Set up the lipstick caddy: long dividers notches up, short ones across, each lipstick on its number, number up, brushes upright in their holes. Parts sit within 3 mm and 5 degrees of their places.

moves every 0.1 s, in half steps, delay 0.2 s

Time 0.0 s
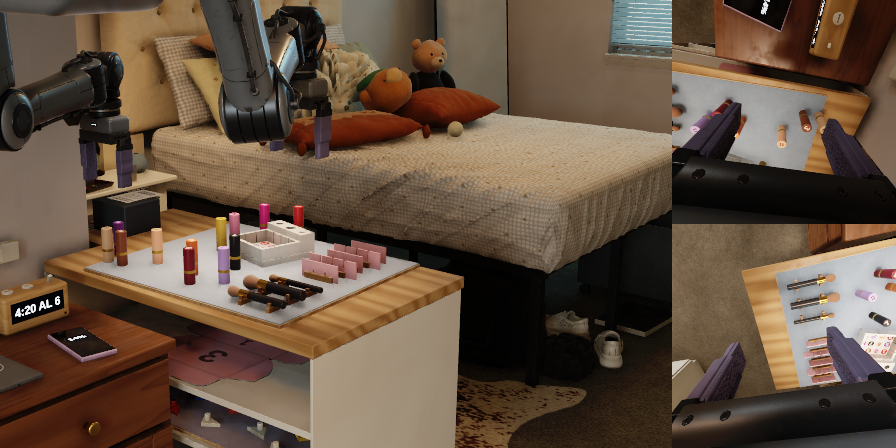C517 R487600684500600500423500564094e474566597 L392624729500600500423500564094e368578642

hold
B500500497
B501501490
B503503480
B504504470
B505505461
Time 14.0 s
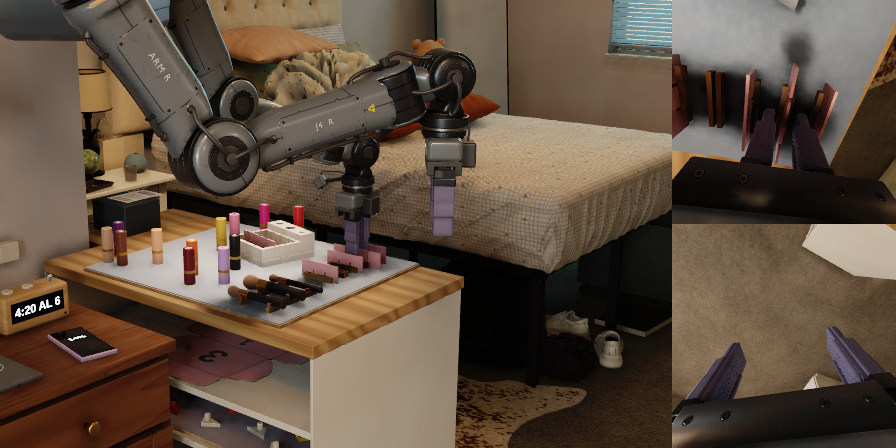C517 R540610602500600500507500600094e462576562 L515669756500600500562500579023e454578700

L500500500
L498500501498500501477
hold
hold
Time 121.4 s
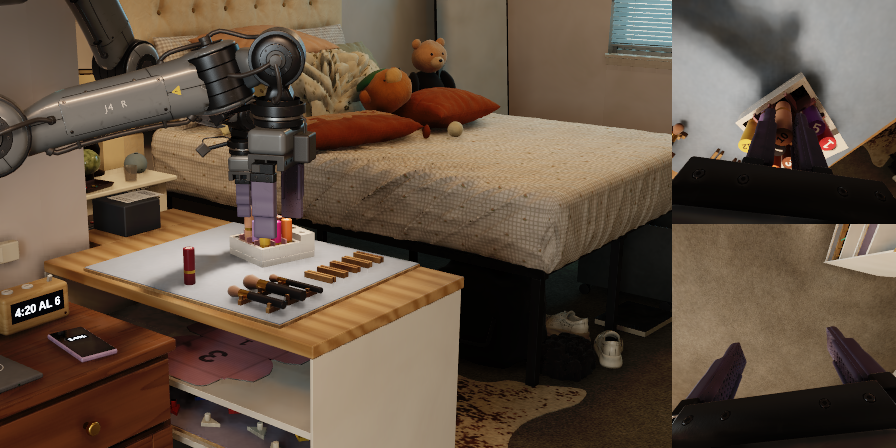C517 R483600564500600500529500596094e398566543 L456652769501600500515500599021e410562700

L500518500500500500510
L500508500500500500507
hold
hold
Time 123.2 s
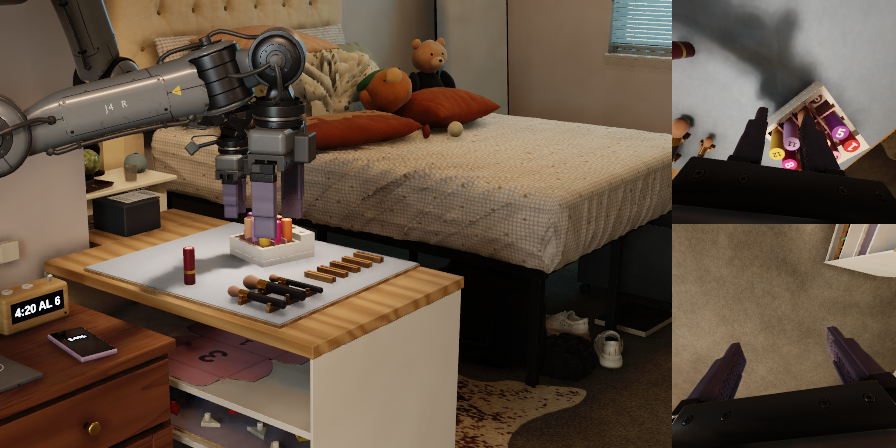C517 R483600564500600500530500596094e398566543 L448648756501600500531500595037e398573682

L440510405498534501500e447518405
L446508411498532501500e451510415
L458508430498524501500
L471506457500516500500
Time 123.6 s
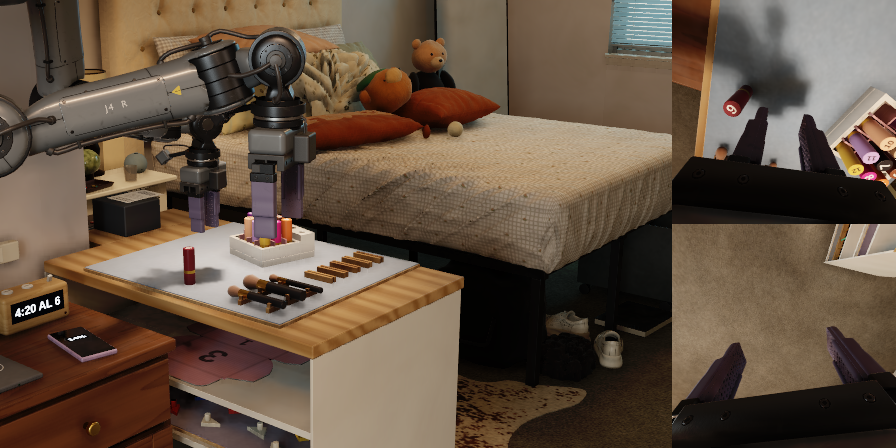C517 R483600564500600500529500596094e398566543 L435650735500600500555500584037e385578662

L486502478
hold
hold
L501500502500502500500
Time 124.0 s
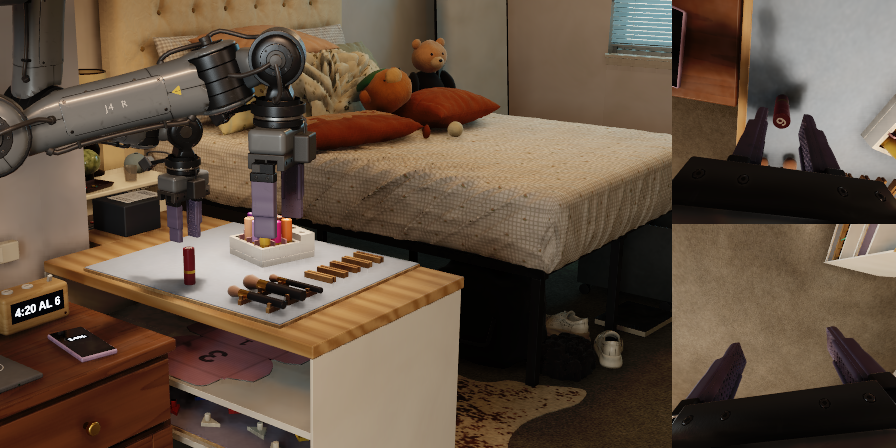C517 R483600564500600500529500596094e398566543 L429651726500600500563500578037e381577657

L500504500
L501520502
L501534502
L498540501497500499500
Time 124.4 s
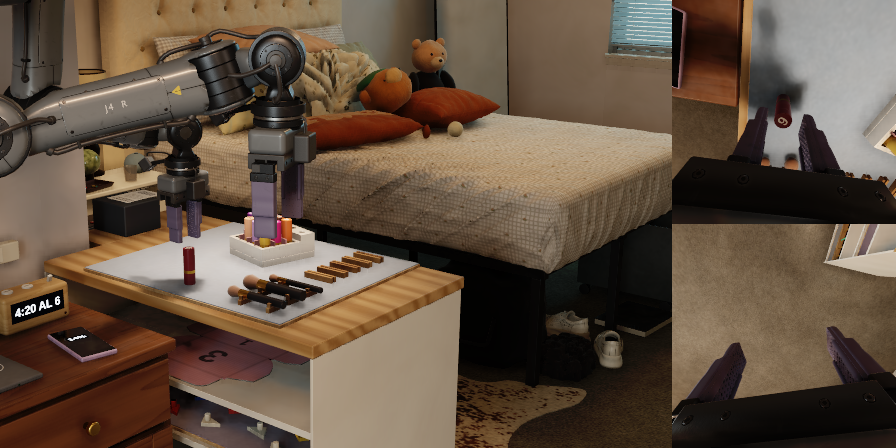C517 R483600564500600500529500596094e398566543 L430652726500600500564500577037e380577658

L498536501
L501520502
hold
hold
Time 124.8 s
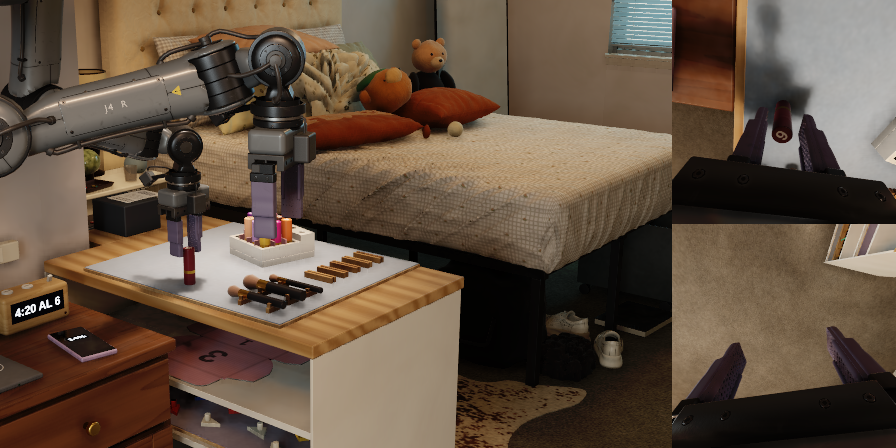C517 R483600564500600500530500596094e398566543 L430660727500600499564501577037e378577662

L499500498500500500477
hold
L500500500
hold
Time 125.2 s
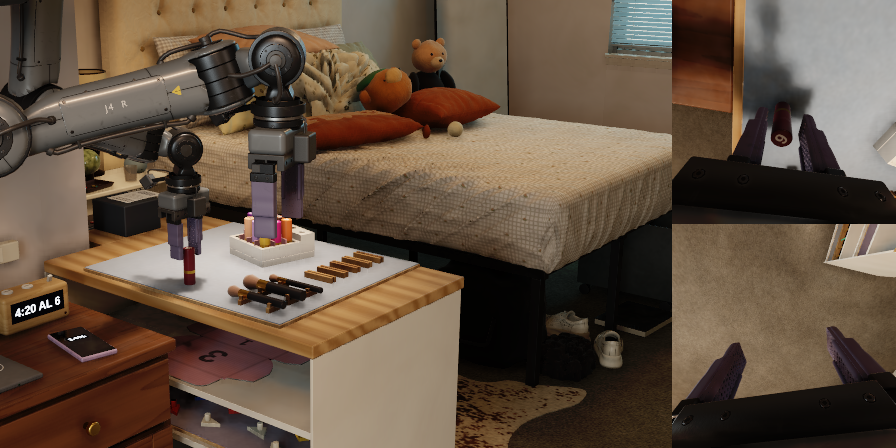C517 R483600564500600500529500596094e398566543 L429660726500600499564501577037e378577662

hold
hold
L500496500
L502484503500500500492
L505470511
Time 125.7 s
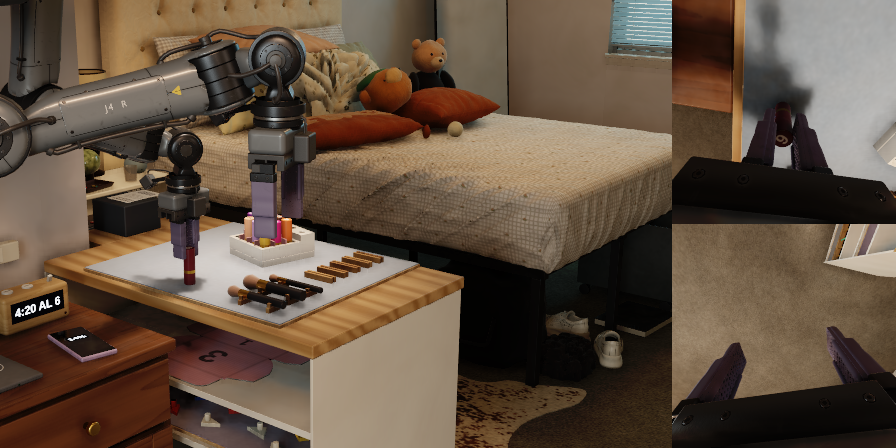C517 R483600564500600500530500596094e398566543 L429660726500600499564501577022e378577662

L517462534500490500500
L527458558500480500500
L537456578500474500500
L538458587501472502500
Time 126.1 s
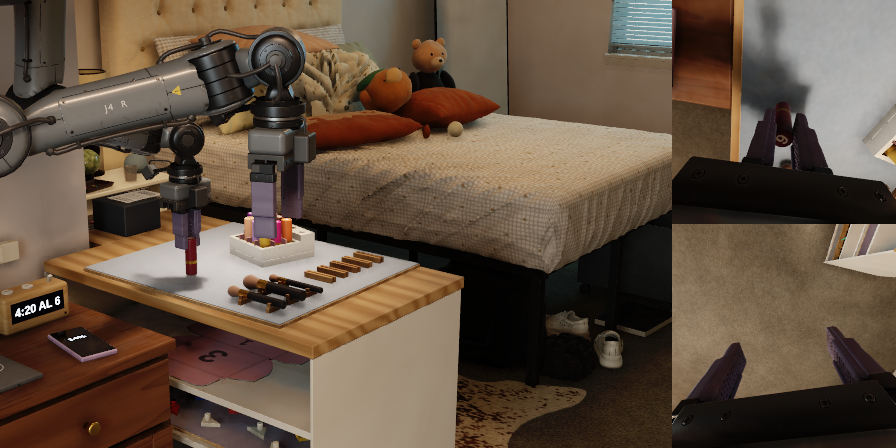C517 R483600564500600500530500596094e398566543 L432654732500600499560500580021e385577664

L541458590501472502500
L541458590500472500500
L542458589502472499500
L539458589502470499500
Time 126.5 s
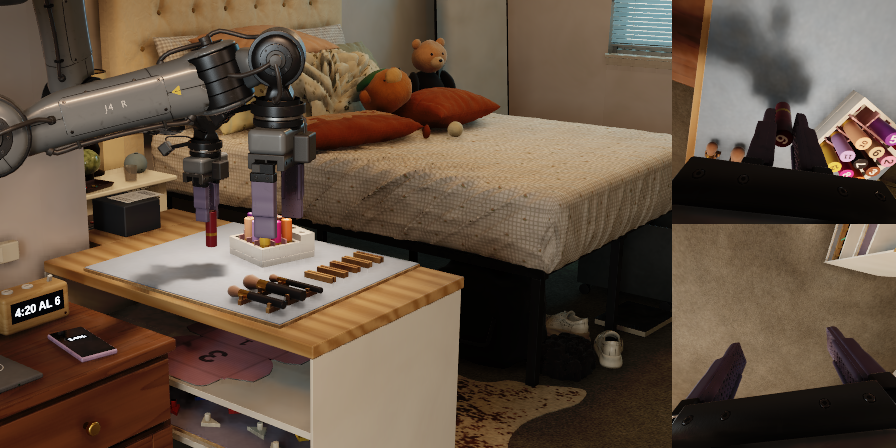C517 R483600564500600500529500596094e398566543 L441644751500600499542501591021e398574679

L538464582500470500500
L533472574500472500500
L523490552503482501500
L514508529
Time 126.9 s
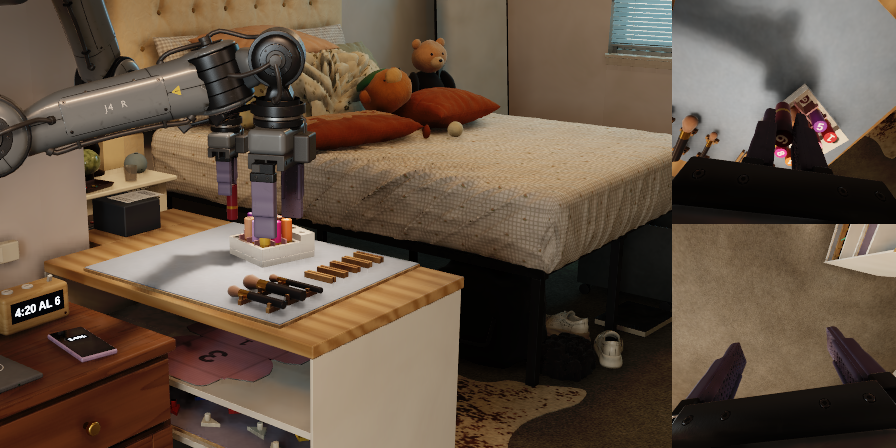C517 R483600564500600500529500596094e398566543 L449636769500600499520501598021e406566696

L505512511500500500500
hold
hold
hold
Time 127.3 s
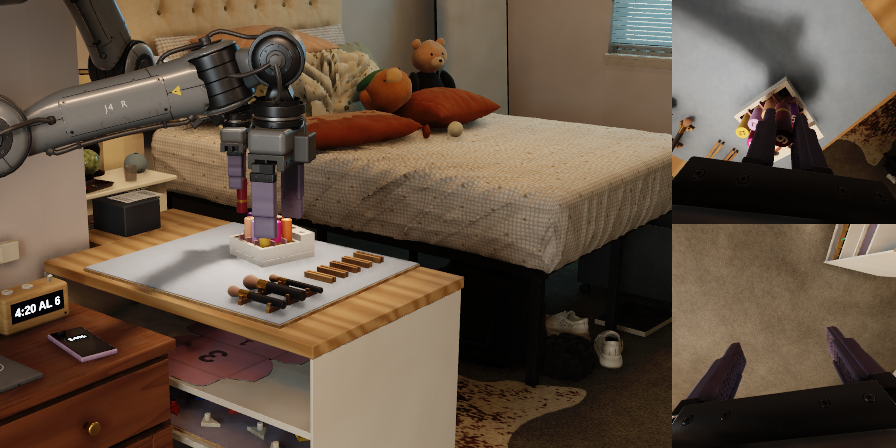C517 R483600564500600500530500596094e398566543 L452637775500600500515500599021e408563700

L500500500
hold
L500510500
L498526501
L498540501
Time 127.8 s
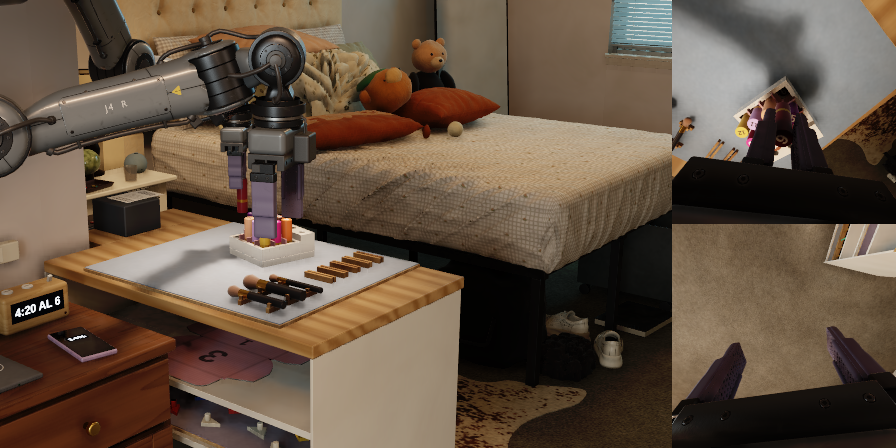C517 R483600564500600500530500596094e398566543 L452637775500600500515500599021e408563700

L501546502
L500546500
L497542499
L498536501
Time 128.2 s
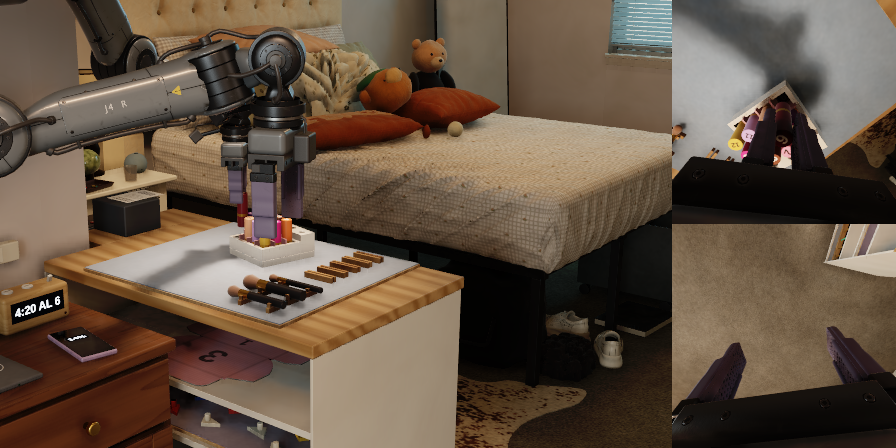C517 R483600564500600500530500596094e398566543 L452647775500600499515501599021e409560704

L503534501
L503530501
L500522500
L500512500500500500510
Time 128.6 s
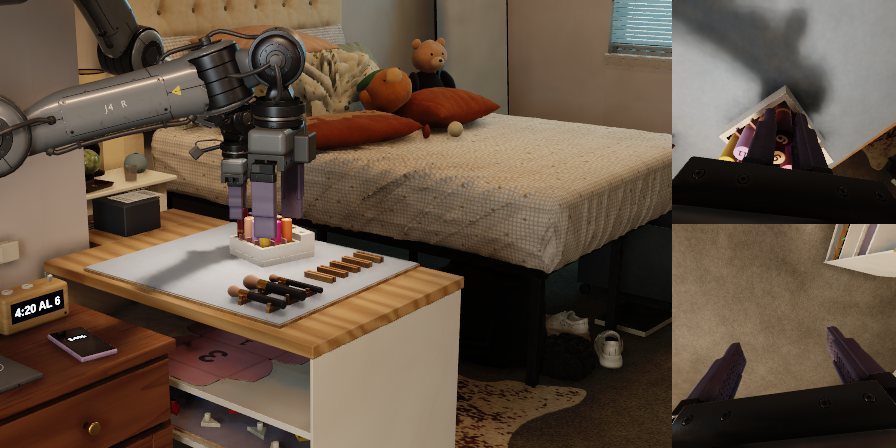C517 R483600564500600500530500596094e398566543 L452655776500600500515500599021e412556708

L500504500500500500507
hold
hold
hold
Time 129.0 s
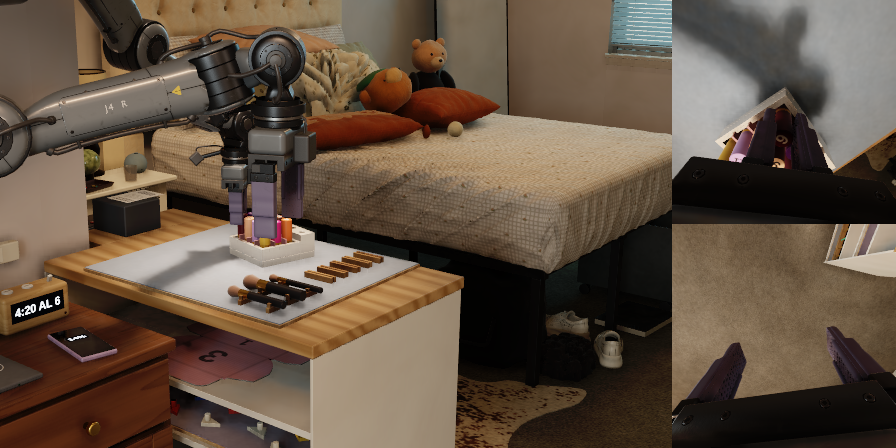C517 R483600564500600500529500596094e398566543 L452656776500600500515500599024e413555709

hold
hold
hold
hold
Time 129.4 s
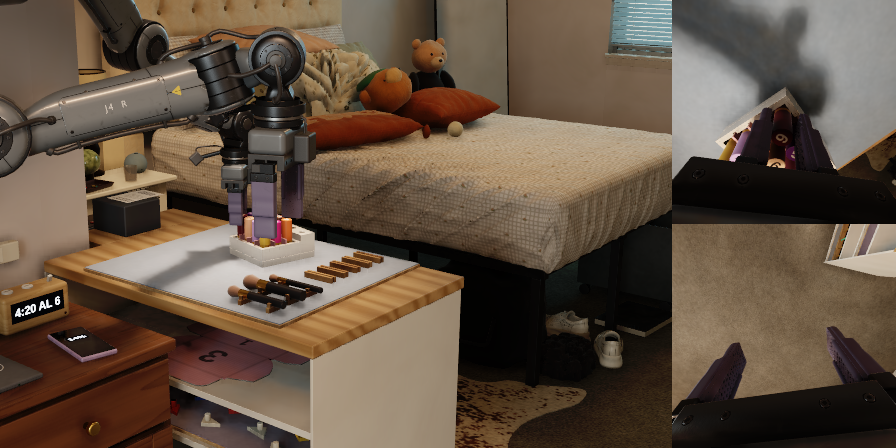C517 R483600564500600500530500596094e398566543 L452656776500600500515500599028e413555709

hold
L500484500
L502464496
L508446483
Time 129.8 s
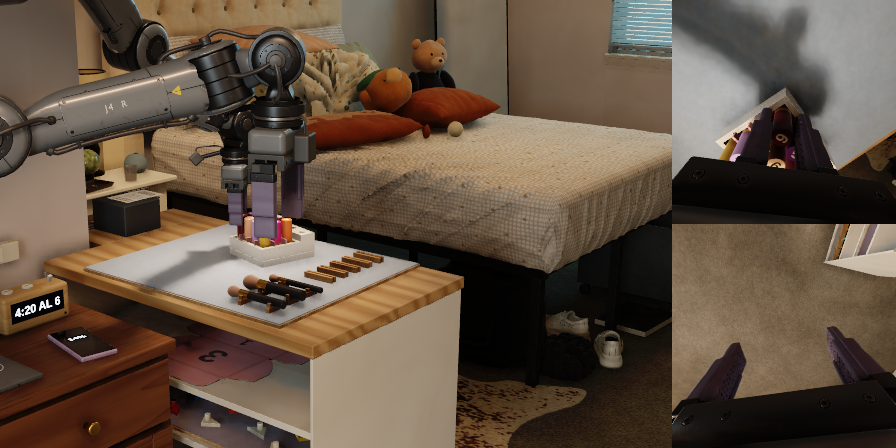C517 R483600564500600500530500596094e398566543 L452655775500600499515500599028e412556708

L515440464500498500497
L517460459495486503500
L514486463487472506500
L514496470483458506500
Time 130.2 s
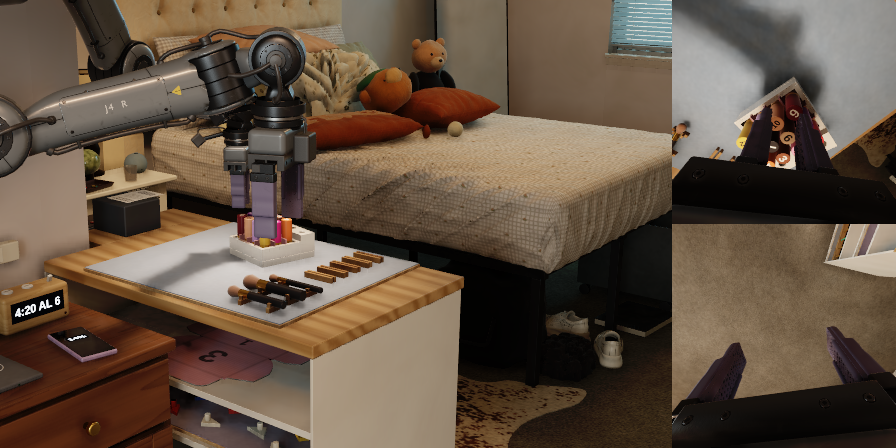C517 R483600564500600500530500596094e398566543 L454644769499600499511502599028e408565698

L512502471479446508500
L512506466476442511500
L515504464476442511500
L519508455476442511500
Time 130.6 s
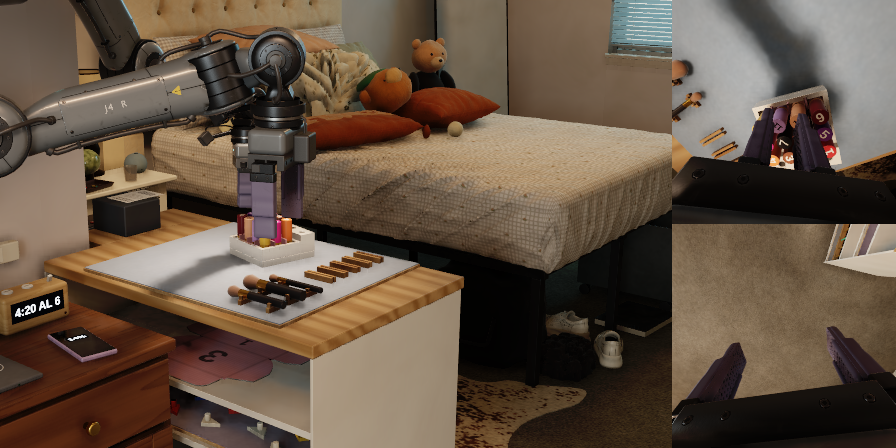C517 R483600564500600500530500596094e398566543 L457645762497598482473516595025e415562698

L522514448476440511500
L525516446477440512500
L525514446477442512500
L527514445478442509500
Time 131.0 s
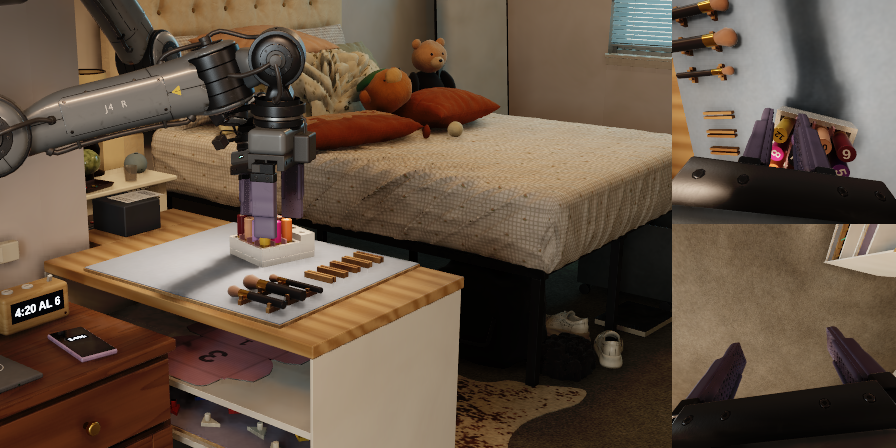C517 R483600564500600500529500596094e398566543 L462647752502593464433528569025e422560698

L527516445478442509500
L527516445476442511500
L529514449476442511500
L529514449478442509500
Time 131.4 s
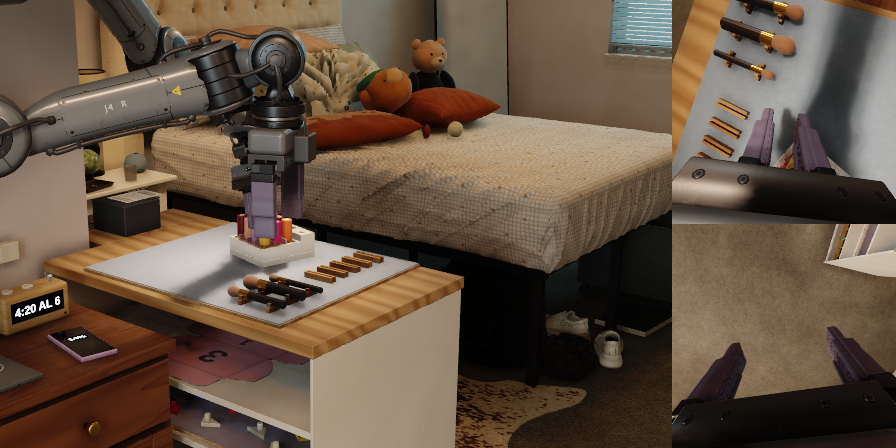C517 R483600564500600500530500596094e398566543 L468650739514586451408530527025e426559695

L529516449478442509500
L530516450478442509500
L529514453476442511500
L528516451477440512500
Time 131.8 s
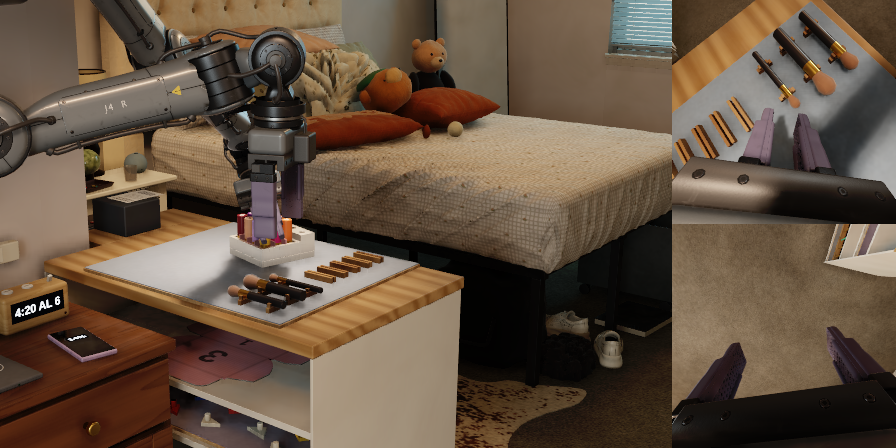C517 R483600564500600500530500596094e398566543 L474654728531579447405523479025e430561688

L528516451479442511500e528500459
L528516454479446508500e529496463
L526512462479450508500
L517510470484462508500
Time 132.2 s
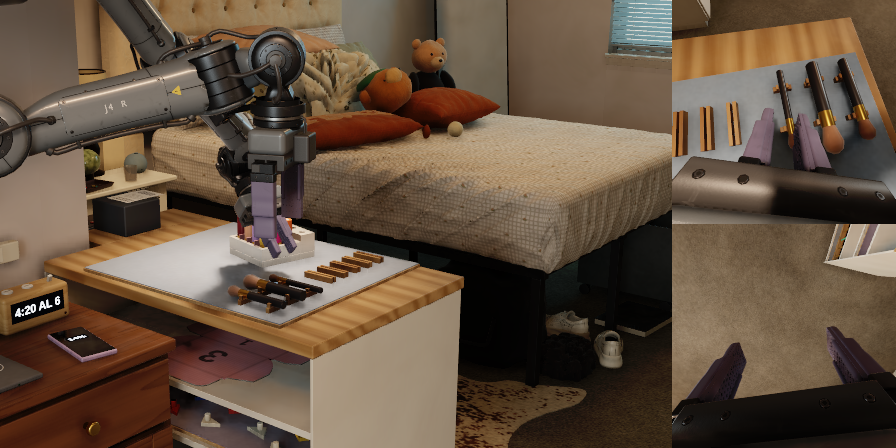C517 R483600564500600500530500596094e398566543 L481657718549572451423509437025e436561679

L512508478490476506500
L506504491497488502500
L502500499500496500500
hold
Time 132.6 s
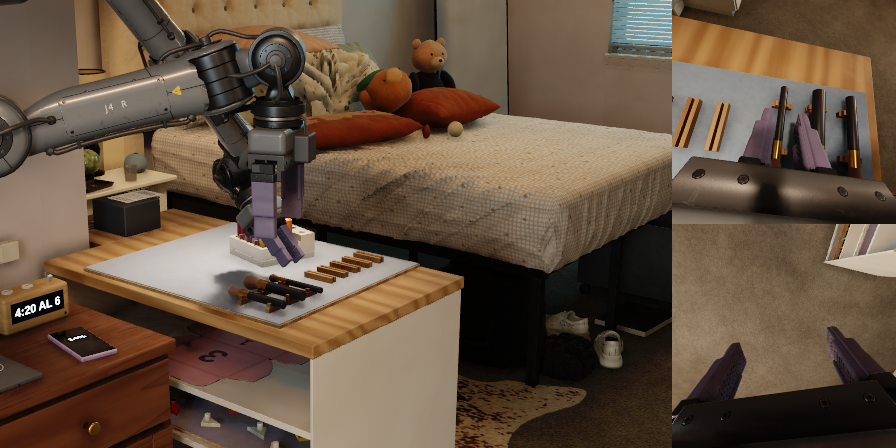C517 R483600564500600500530500596094e398566543 L484659713555571456438500422025e439560675

L500500500
L500502500
L500514500
L498528501
